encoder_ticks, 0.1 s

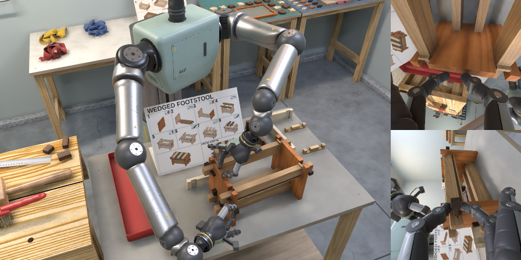R joints 63 39 -105 39 25 94 -108, 591 -235 1008, -18 97 -16, 13 -13 -98, 11, tips 0 -15 144, 23 84 143, 0 14 146, -23 77 146. L joints 98 2 -108 80 -52 33 -24, 465 -157 1057, -32 -39 -86, 91 -39 -15, 18, tips 0 18 144, 23 -102 129, 0 -18 147, -23 -102 129. Torso joints 844. Base. Camera 1072 -790 1995, -58 49 -65, 66 75 -3
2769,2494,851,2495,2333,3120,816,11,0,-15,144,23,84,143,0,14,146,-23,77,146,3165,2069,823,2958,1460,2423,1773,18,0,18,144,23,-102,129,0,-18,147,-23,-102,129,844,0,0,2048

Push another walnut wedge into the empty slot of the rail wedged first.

2752,2467,883,2450,2299,3164,816,0,0,-3,140,23,89,140,0,-6,137,-23,77,146,3158,2061,815,2947,1457,2429,1772,27,0,27,148,23,-102,129,0,-19,147,-23,-103,130,843,0,0,2048
